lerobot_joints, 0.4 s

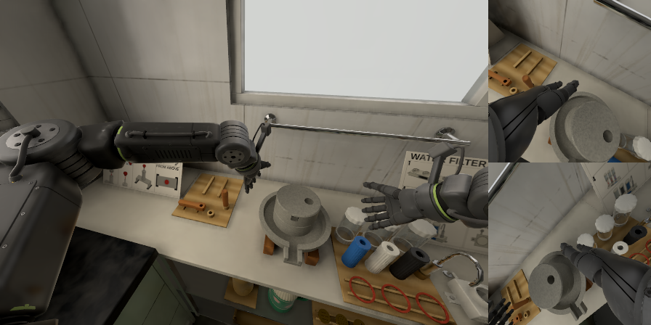R joints 101 89 -84 137 -88 63 -39, 425 -228 256, 36 84 -40, 39 -52 -75, 40, tips 58 73 72, 29 120 81, 5 132 82, -19 124 78, -41 102 71. L joints 108 29 -96 110 85 -61 142, 489 -50 234, -5 -79 -61, -68 -43 60, 40, tips 58 -74 72, 29 -121 81, 5 -132 82, -19 -123 80, -41 -104 69. Torso joints 620. Base. Camera 141 6 547, 81 7 -58, 8 -100 0
{"right_j1.pos": 100.9, "right_j2.pos": 89.3, "right_j3.pos": -83.7, "right_j4.pos": 136.6, "right_j5.pos": -87.5, "right_j6.pos": 63.3, "right_j7.pos": -39.4, "right_grip.pos": 50, "right_thumb_x.pos": 58.1, "right_thumb_y.pos": 73.5, "right_thumb_z.pos": 72.4, "right_index_x.pos": 28.6, "right_index_y.pos": 120.5, "right_index_z.pos": 81.2, "right_middle_x.pos": 4.7, "right_middle_y.pos": 132.0, "right_middle_z.pos": 82.0, "right_ring_x.pos": -19.5, "right_ring_y.pos": 124.5, "right_ring_z.pos": 78.2, "right_little_x.pos": -40.7, "right_little_y.pos": 102.2, "right_little_z.pos": 71.4, "left_j1.pos": 107.6, "left_j2.pos": 29.3, "left_j3.pos": -96.3, "left_j4.pos": 110.1, "left_j5.pos": 85.4, "left_j6.pos": -61.5, "left_j7.pos": 141.8, "left_grip.pos": 50, "left_thumb_x.pos": 58.1, "left_thumb_y.pos": -73.6, "left_thumb_z.pos": 72.3, "left_index_x.pos": 28.7, "left_index_y.pos": -120.8, "left_index_z.pos": 80.8, "left_middle_x.pos": 4.7, "left_middle_y.pos": -131.9, "left_middle_z.pos": 82.1, "left_ring_x.pos": -19.1, "left_ring_y.pos": -123.4, "left_ring_z.pos": 79.7, "left_little_x.pos": -41.3, "left_little_y.pos": -104.2, "left_little_z.pos": 68.7, "t1.pos": 619.7, "forward.pos": 0.0, "left.pos": 0.0, "turn_left.pos": 0.0}

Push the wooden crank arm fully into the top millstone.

{"right_j1.pos": 107.4, "right_j2.pos": 102.6, "right_j3.pos": -78.3, "right_j4.pos": 130.3, "right_j5.pos": -68.9, "right_j6.pos": 74.5, "right_j7.pos": -61.8, "right_grip.pos": 50, "right_thumb_x.pos": 58.1, "right_thumb_y.pos": 73.4, "right_thumb_z.pos": 72.4, "right_index_x.pos": 28.9, "right_index_y.pos": 122.2, "right_index_z.pos": 78.7, "right_middle_x.pos": 4.8, "right_middle_y.pos": 132.1, "right_middle_z.pos": 81.8, "right_ring_x.pos": -19.5, "right_ring_y.pos": 124.7, "right_ring_z.pos": 78.1, "right_little_x.pos": -41.1, "right_little_y.pos": 103.7, "right_little_z.pos": 68.4, "left_j1.pos": 112.8, "left_j2.pos": 29.9, "left_j3.pos": -96.3, "left_j4.pos": 106.2, "left_j5.pos": 91.0, "left_j6.pos": -70.4, "left_j7.pos": 119.5, "left_grip.pos": 50, "left_thumb_x.pos": 57.7, "left_thumb_y.pos": -73.5, "left_thumb_z.pos": 72.9, "left_index_x.pos": 29.0, "left_index_y.pos": -122.5, "left_index_z.pos": 77.4, "left_middle_x.pos": 4.8, "left_middle_y.pos": -131.6, "left_middle_z.pos": 82.0, "left_ring_x.pos": -19.2, "left_ring_y.pos": -123.2, "left_ring_z.pos": 79.6, "left_little_x.pos": -41.4, "left_little_y.pos": -104.3, "left_little_z.pos": 68.7, "t1.pos": 619.0, "forward.pos": 0.1, "left.pos": 0.0, "turn_left.pos": 0.0}
